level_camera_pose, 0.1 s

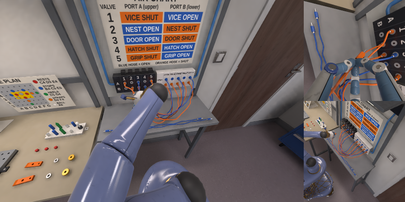R -87 384 425, -42 69 58, 50 -36 79, 1, tips 0 -6 147, 7 6 147, -8 7 147. Base. Head -10 41. Camera 617, 0 66 75, 100 0 0
R478596356458569558550464579001t500500500i500500500m500500500 B500500500 E500500

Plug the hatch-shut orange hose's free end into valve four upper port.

R483587366467569565561464570001t500514492i500498500m517488489
